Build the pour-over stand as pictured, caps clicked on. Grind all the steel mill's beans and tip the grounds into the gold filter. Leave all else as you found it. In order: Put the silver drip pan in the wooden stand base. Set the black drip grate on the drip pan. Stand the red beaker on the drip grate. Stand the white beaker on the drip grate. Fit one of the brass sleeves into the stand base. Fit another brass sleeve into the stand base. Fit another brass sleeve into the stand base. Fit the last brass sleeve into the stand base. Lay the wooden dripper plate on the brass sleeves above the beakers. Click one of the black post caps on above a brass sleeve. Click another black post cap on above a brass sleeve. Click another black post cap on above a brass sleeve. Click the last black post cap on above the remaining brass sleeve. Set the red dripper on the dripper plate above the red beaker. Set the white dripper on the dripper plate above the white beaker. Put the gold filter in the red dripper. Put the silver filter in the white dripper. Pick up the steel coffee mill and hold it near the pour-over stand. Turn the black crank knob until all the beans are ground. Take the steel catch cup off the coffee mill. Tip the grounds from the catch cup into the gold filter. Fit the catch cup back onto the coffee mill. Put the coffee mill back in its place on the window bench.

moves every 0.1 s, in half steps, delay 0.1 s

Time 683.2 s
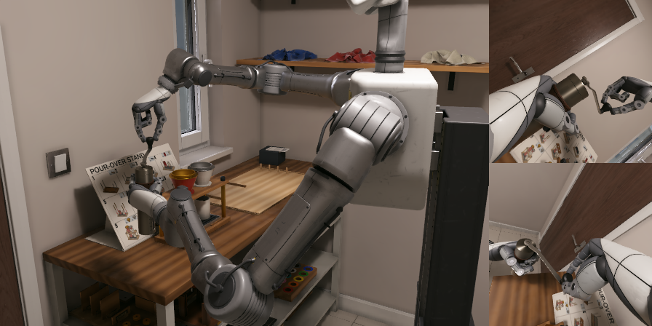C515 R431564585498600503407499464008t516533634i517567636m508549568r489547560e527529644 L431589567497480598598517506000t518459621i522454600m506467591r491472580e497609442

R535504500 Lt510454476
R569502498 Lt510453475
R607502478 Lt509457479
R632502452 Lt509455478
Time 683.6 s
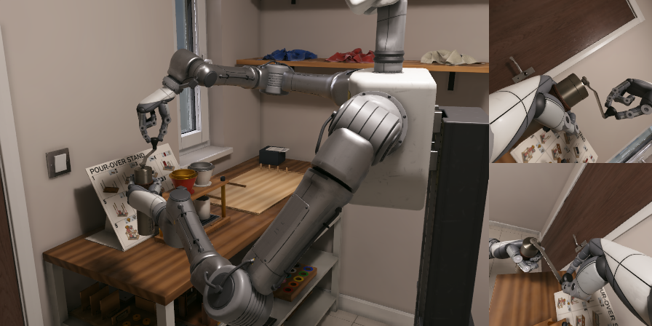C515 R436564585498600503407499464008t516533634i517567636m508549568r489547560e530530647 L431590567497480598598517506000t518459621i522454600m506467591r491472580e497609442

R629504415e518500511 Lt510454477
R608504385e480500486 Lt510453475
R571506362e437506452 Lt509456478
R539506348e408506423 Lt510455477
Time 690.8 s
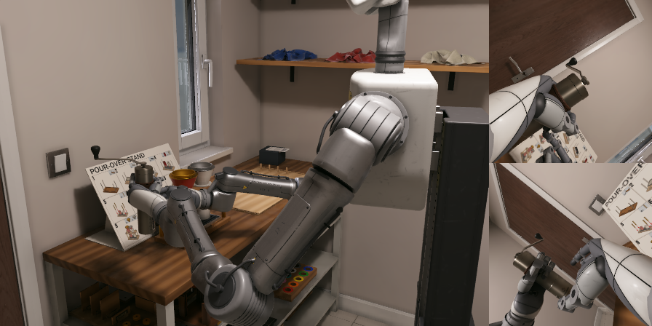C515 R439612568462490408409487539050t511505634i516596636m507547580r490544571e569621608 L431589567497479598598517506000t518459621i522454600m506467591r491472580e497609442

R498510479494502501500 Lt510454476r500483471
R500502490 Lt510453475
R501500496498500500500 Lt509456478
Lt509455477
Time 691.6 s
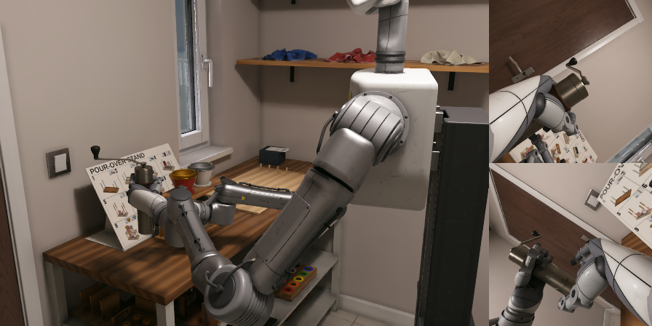C515 R438614564461485409410488541050t511505634i516596636m507547580r490544571e569622603 L431589567497479598598517506000t518459621i522454600m506467591r491472580e497609442

Rt500497500i502504500m499501509r500499503 Lt510454476
Rt499492500i504510500m499506529r499497520 Lt510453475
Rt498488500i507513500m499533548r498520549 Lt509456478
Rt498488499i503511499m502556542r497557554 Lt509455477
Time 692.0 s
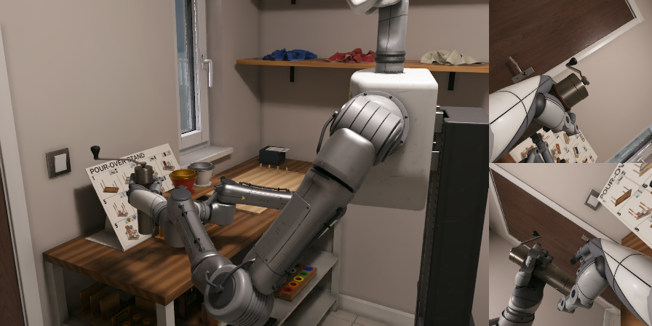C515 R438614564461485409410488541061t510499634i521605636m504548602r489540586e569622604 L431589567497479598598517506000t518459621i522454600m506467591r491472580e497609442

Ri502503500m503552524r500561535 Lt510454476
Rm499531504r501542509 Lt510453475
Rm499516500r502519499 Lt509457479
Rm499509500r501511498 Lt509455478
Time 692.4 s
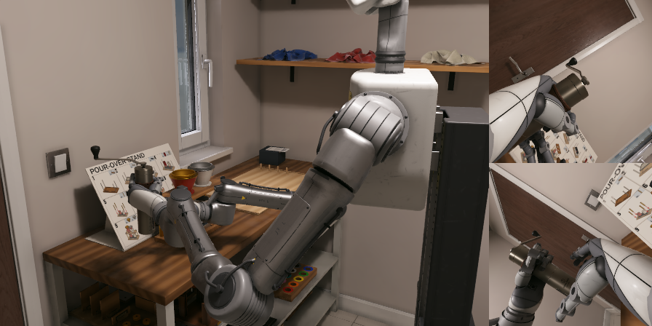C515 R438614564461485409410488541102t509490633i525611635m507606635r488604633e569622604 L431589567497479598598517506000t518459621i522454600m506467591r491472580e497609442

R499498494t501504500i500499500m500494500r500499499 Lt510454476
R488496478502500502500t501507501i500495500m500488500r500492500 Lt510453475r501483471
R476496461503500505500t501509501i500493500m500489500r500488500 Lt509456478
R473496455503500507500t502510500i500495498m500496500r500495500 Lt509455477
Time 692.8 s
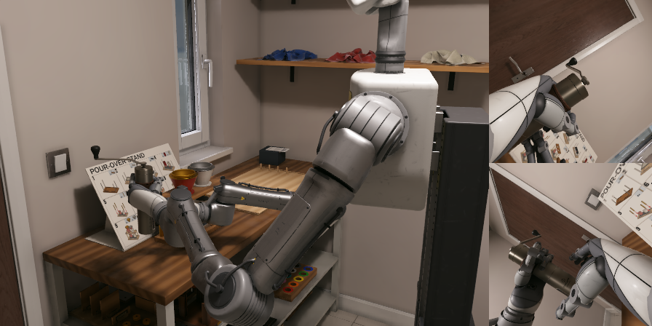C515 R436614561461485409410487541091t510495634i525604637m506602635r489604631e566623600 L431589567497480598598517506000t518459621i522454600m506467591r491472580e497609442

R474496451t501504500i500496498m500496500r500496500 Lt510454476
R478498451502500502500t501503500i500500499 Lt510453475
R482498452t500503500i500497500r500498500 Lt509457479
R485498457t500505500i500496500e475494481 Lt509455478
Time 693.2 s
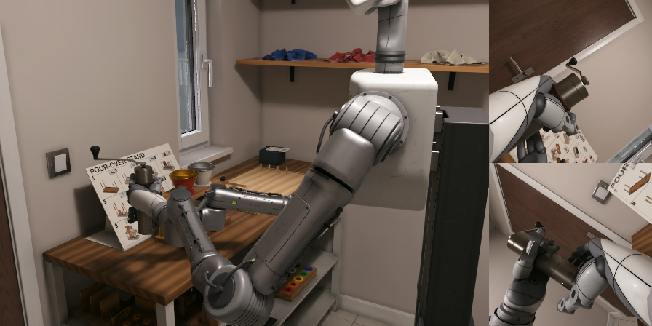C515 R431614551462485409410484541080t511502634i525601635m506597635r489598631e560623592 L431589567497479598598517506000t518459621i522454600m506467591r491472580e497609442

R487498461t500499500i500499500 Lt510454476
R489498470t500501500i500499500 Lt510453475
R490496474 Lt509456478
R494496479t500501500 Lt509455477
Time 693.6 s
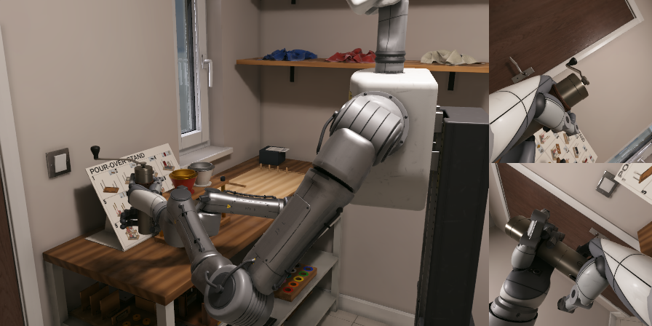C515 R427614543462485409410484541076t511505634i525598635m506597635r489598631e556622589 L431589567497479598598517506000t518459621i522454600m506467591r491472580e497609442

R497498485 Lt510454476
Lt510453475
Lt509457479
R504498501i500499500m500499500r500499500 Lt509455478
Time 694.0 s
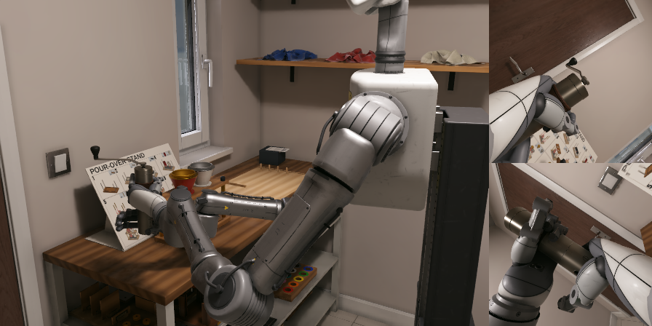C515 R426614541461485409410484541076t511505634i525597635m506597635r489598631e555622588 L431589567497479598598517506000t518459621i522454600m506467591r491472580e497609442

Rt501504500i500495500m500495500r500496500 Lt510454476
Ri500495500r500495500 Lt510453475
Rt501504500i500495500m500495500r500495500 Lt509456478
Rt501504500i500495500m500495500r500495500 Lt509455477
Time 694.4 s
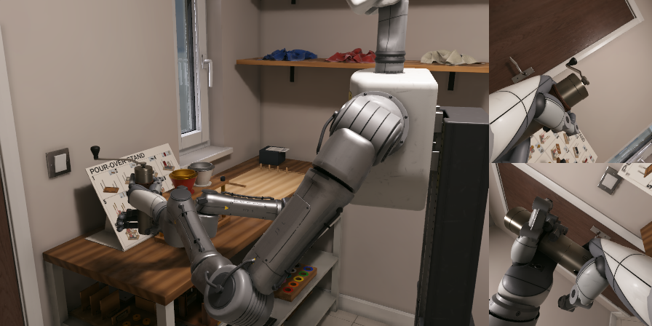C515 R426614541461485409410484541069t512508634i524593635m506593635r489594631e555622588 L431589567497479598598517506000t518459621i522454600m506467591r491472580e497609442

Rt501504500i500495500m500495500r500495500 Lt510454476
Rt501504500i500495500m500495500r500495500 Lt510453475
Rt501504500i500495500m500495500r500495500 Lt509457479
Rt501504500i500495500m500495500r500495500 Lt509455478
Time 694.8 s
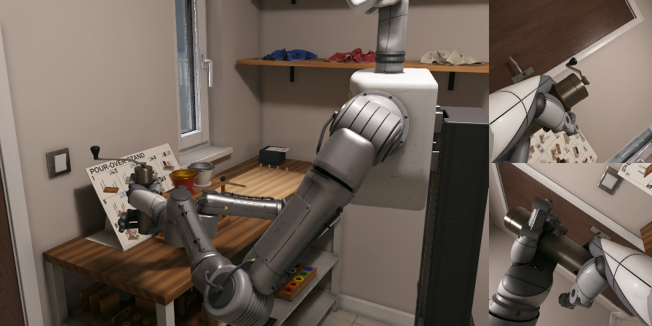C515 R426614541461485409410484541057t512513634i524586635m506586635r489587631e555622588 L431589567497479598598517506000t518459621i522454600m506467591r491472580e497609442

Rt501504500i500495500m500495500r500495500 Lt510454476
Rt501504500i500495500m500495500r500495500 Lt510453475
Rt501504500i500495500m500495500r500495500 Lt509456478
Rt501504500i500495500m500495500r500495500 Lt509455477
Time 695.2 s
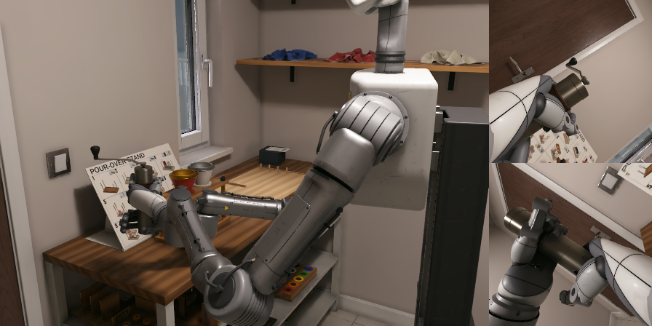C515 R426614541461485409410484541045t513518634i524580635m506579635r489581631e555622588 L431589567497479598598517506000t518459621i522454600m506467591r491472580e497609442

Rt501504500i500495500m500495500r500495500 Lt510454476
Rt501504500i500495500m500495500r500495500 Lt510453475i500499457
Rt501504500i500495500m500495500r500495500 Lt509457479
Rt501504500i500501500m500495500r500495500 Lt509455478
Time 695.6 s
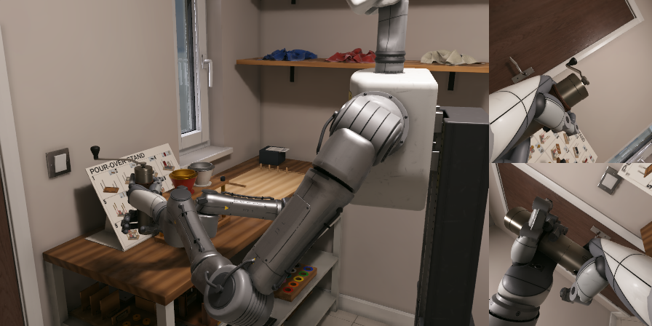C515 R426614541461485409410484541034t514523634i524573635m506573635r489574631e555622588 L431589567497479598598517506000t518459621i522454600m506467591r491472580e497609442

Rt501504500m500495500r500495500 Lt510454476
Rt501504500m500495500r500495500 Lt510453475
Rt501504500m500495500r500495500 Lt509456478
Rt501504500m500495500r500495500 Lt509455477
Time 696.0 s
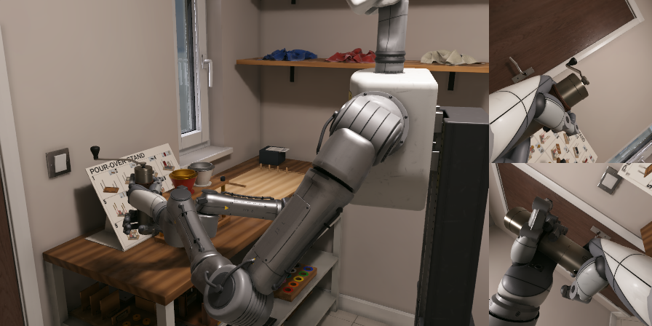C515 R426614541461485409410484541028t515527634i524575635m506567635r489568631e555622588 L431589567497480598598517506000t518459621i522454600m506467591r491472580e497609442

Rt501504500m500495500r500495500 Lt510454476
Rt501504500m500495500r500495500 Lt510453475i499498457
Rm500495500r500495500 Lt509457479
Rt500503501m500495500r500495500 Lt509455478
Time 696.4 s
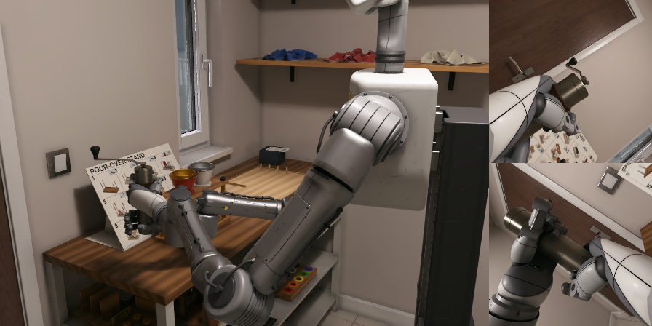C515 R426614541461485409410484541019t516533634i524575635m506560636r489561632e555622588 L431589567497479598598517506000t518459621i522454600m506467591r491472580e497609442

Rt500503501m500495500r500495500 Lt510454476
Rt501504500m500497500 Lt510453475
Rt501506500 Lt509456478
Rt501506500 Lt509455477
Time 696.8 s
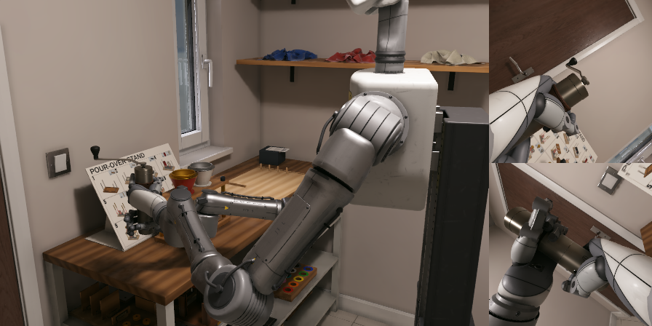C515 R426614541461485409410484541013t516536635i524575635m506555636r489556632e555622588 L431589567497479598598517506000t518459621i522454600m506467591r491472580e497609442

Rt501505500 Lt510454476
Rt500505498i500497499m500498499r499504500 Lt510453475
Rt502523490i499486496m500493496 Lt509457479
Rt505538479i498476492m499488493r500503500 Lt509455478
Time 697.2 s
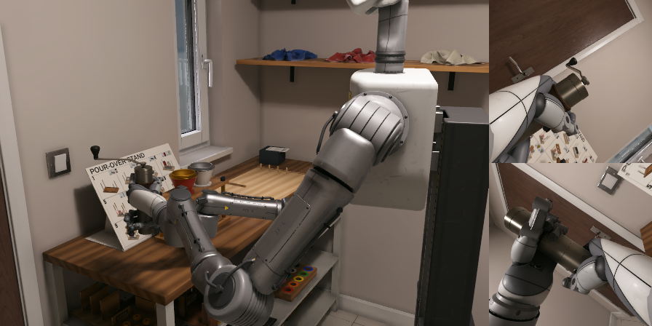C515 R426614541461485409410484541004t517543634i524573635m506554635r489558631e555622588 L431589567497479598598517506000t518459621i522454600m506467591r491472580e497609442

Rt505539475i498476491m499487492 Lt510454476
Rt502528482 Lt510453475
Rt501525485i498479492m500498500 Lt509456478
Rt501524485m500500501 Lt509455477
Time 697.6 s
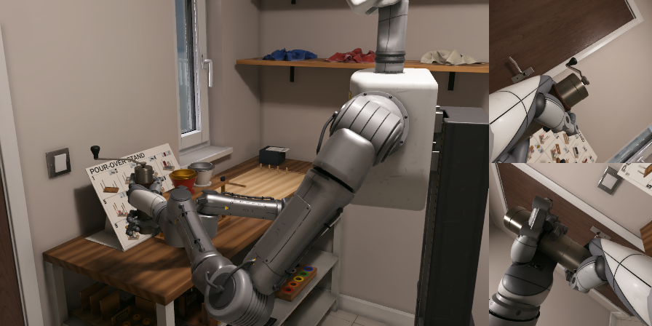C515 R426614541461485409410484541000t520557627i525566632m505543629r489559632e555622588 L431589567497479598598517506000t518459621i522454600m506467591r491472580e497609442

R504496501t501525485 Lt510454476
Rt500525485i496481492m500498499 Lt510453475
Rt500519489i496486495m500497498 Lt509457479
Rt502526485i497495498m501500500 Lt509455478
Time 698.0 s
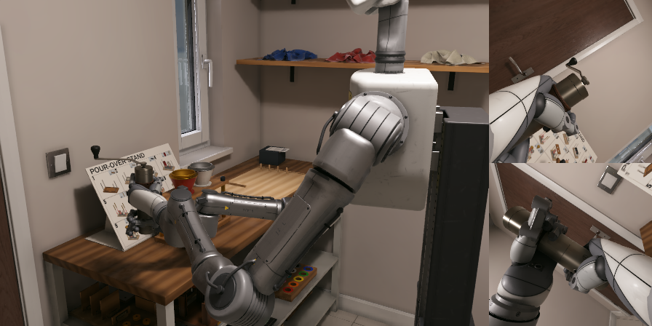C515 R426614541461485409410485541000t520556628i526565632m505544630r489560632e555622588 L431589567497479598598517507000t518459621i522454600m506467591r491472580e497610443

Rt503532484i502525504m501523511r500508502 Lt510454476
Rt507542478i505564493m502569512r497544504 Lt510453475r500483471
Rt509544476i506573479m501602488r495571493 Lt509456478
Rt510544472i503552474m500588470r494573477 Lt509455477
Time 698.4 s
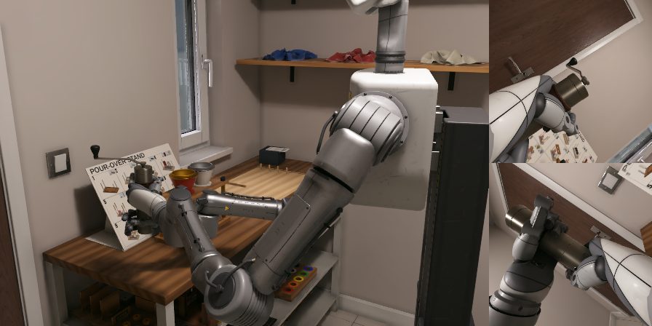C515 R427615540461486409410483541027t521561630i529614632m507594644r487590637e556622587 L431589567498480598598518506000t518459621i522454600m506467591r491472580e496609443

Ri500524481m497548471r495546475 Lt510454476
Rt508537477i498504497m497512491r498517487 Lt510453475
Rt506529483i498489509m498496503r499504497 Lt509457479
Rt505524484i495433519m500457523r500488509 Lt509455478
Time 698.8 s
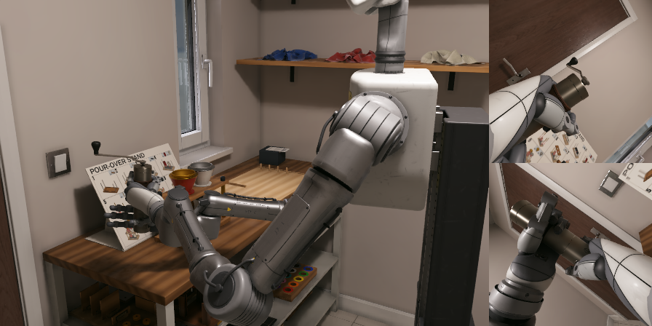C515 R427615540459488410412482543076t521564630i530651608m505662614r482651611e557623587 L430588568500481598597522504000t518459621i522454600m506467591r491472581e497609443

Rt505522480i493400488m500403506r504429518 Lt510454476
Rt504513482i494415449m501394458r507393482 Lt510453475r501483471
Rt503510481i496459448m501434435r506415443 Lt509456478
Rt503511485m501482454r503466439 Lt509455477i500499457
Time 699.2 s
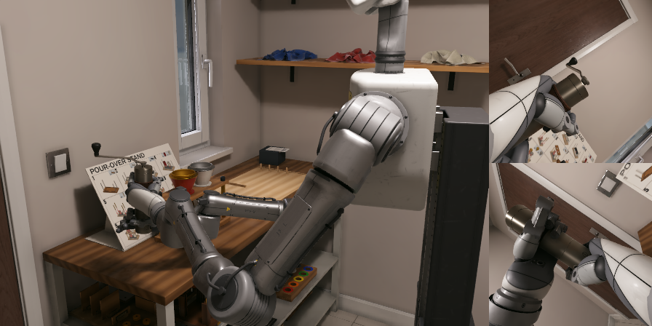C515 R426615541459486410411484543000t521561627i524558605m505560619r486575626e556622587 L431589567499480598598520505000t518459621i522454600m506467591r491472581e498610443

Rt503510489i499492471m500499476r501497467 Lt510454476
Rt502508491i499495470m500502476r500502471 Lt510453475
Rt503512490i500497469m500503475r500506470 Lt509457479
Rt504520487i500498467m500505473r500508469 Lt509455478
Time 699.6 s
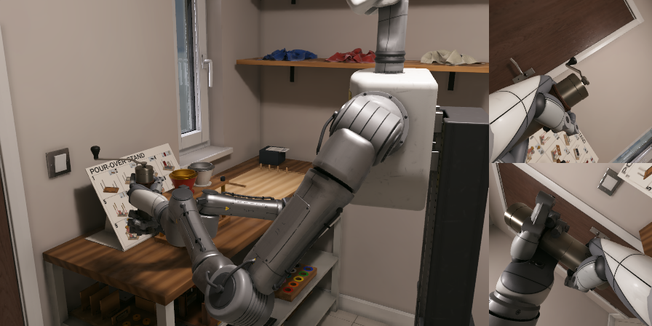C515 R426614540459487410411483542000t520551619i523549596m506539591r490536587e556622588 L431589568495479598598517509000t518459621i522454600m506467592r491472581e497610443

Rt505525486i500498465m500509471r500508471 Lt510454476
Rt506527484i500498464m500509470r499510468 Lt510453475
R504498503t506528485i500498463 Lt509456478
R502500498t506528487m501510470r499511468 Lt509455477
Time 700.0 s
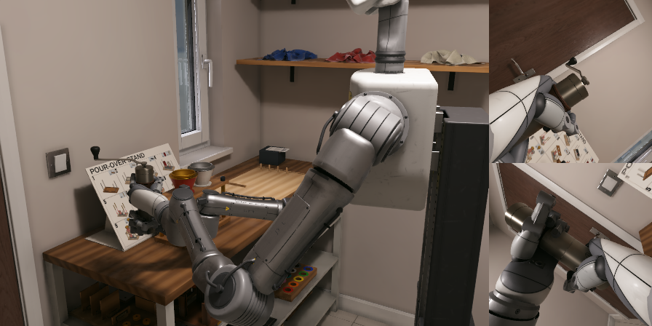C515 R426614540459487410411483543000t520551617i523548596m506537589r490534586e556622587 L431589568494479598598517509000t518459621i522454600m506467592r491472581e497609443

R503504496t506528487i499498463m501511472r499511467 Lt510454476
R502510498t506529486m501510470 Lt510453475
R504514501t506530484m500511471r499512469 Lt509457478
R504518503t507531484m500510469r499511467 Lt509455478
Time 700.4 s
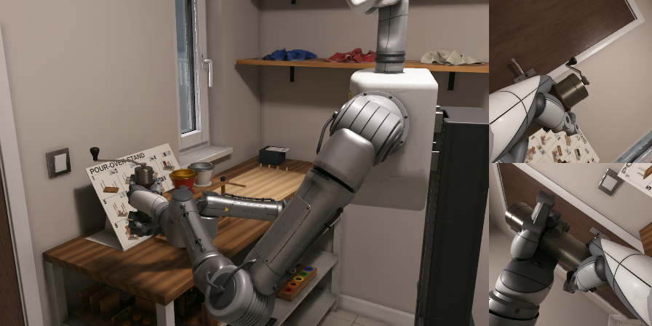C515 R425615539459487410411483543000t520550619i523548596m506537589r490533585e555622586 L431590567495480598598517509000t518459621i522454600m506467591r491472581e497610443

R506518503m500511470r499512468 Lt510454477i499498457m500489465r501483471
R502514500t507532483m500511468r499512466 Lt510453475
R502516500m500511469r499512468 L502498500498504500500t509456478
R502516498t507533482r499512467 Lt510455477
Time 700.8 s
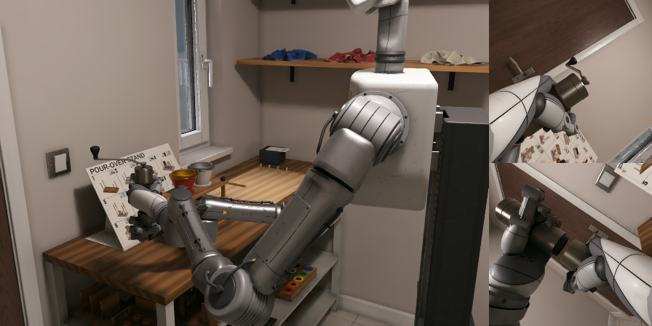C515 R426620540461485409410484541000t520550619i522547595m506535588r491532584e555622582 L431589567497479598598517507000t518459621i522454600m506467591r491472580e496609442

R504514501t507534481m500511469r499512468 Lt510454476
R504508501r499512467 L504496501t510453475
Rt507535481r499512468 Lt509456478
Rt508535480r499512467 Lt509455478
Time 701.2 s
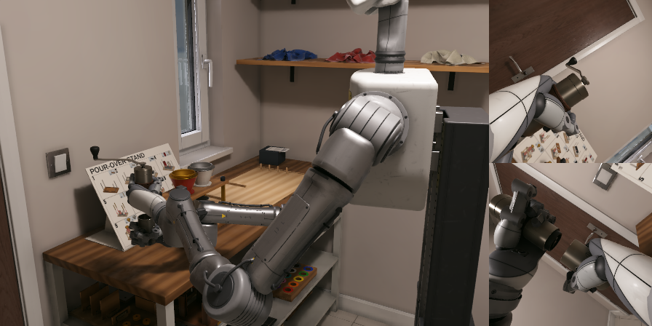C515 R426623540461485409410484541000t520550619i522547595m506535587r491532584e554622580 L431589567498480598598517505000t518459621i522454600m506467591r491472580e496609442

Rr498512468 Lt510454476
Rt508536479r498512467 Lt510453475
Rm501512469r498513468 L502498500500498502500t509456478
Rt508537479r499512467 Lt509455477
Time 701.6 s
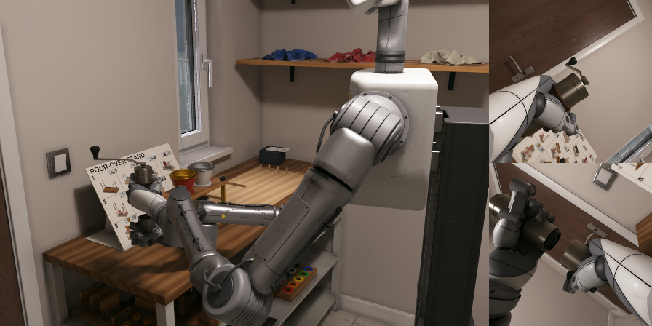C515 R426623540461485409410484541000t520550619i522547595m506535587r490532584e554622580 L431589567498480598598517506000t518459621i522454600m506467591r491472580e496609442

Rr499513468 L504496501500500500500t510454476
Rr499512467 Lt510453475
Rr499513468 Lt509457479
R502496500r499512467 Lt509455478
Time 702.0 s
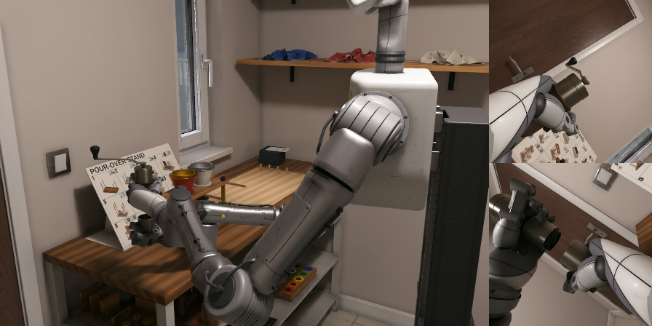C515 R426623540461485409410484541000t520549619i522547595m506535587r490532584e554622580 L431589567498479598598517506000t518459621i522454600m506467591r491472580e497609442

Rr499513468 Lt510454476
Rr498512467 Lt510453475r501483470
Rr498513468 Lt509456478
Rr499512467 Lt509455477
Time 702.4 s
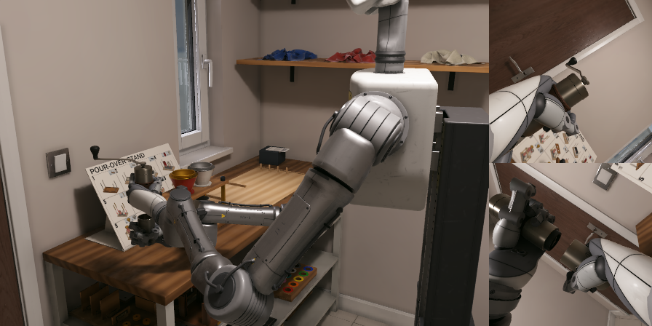C515 R426622540461485409410484541000t520549619i522547595m506535587r490532584e554622580 L431589567498479598598517506000t518459621i522454600m506467591r491472580e497609442

Rr499513468 Lt510454476
Rr499512467 Lt510453475
Rr498513468 Lt509457479
Rr498512467 Lt509455478
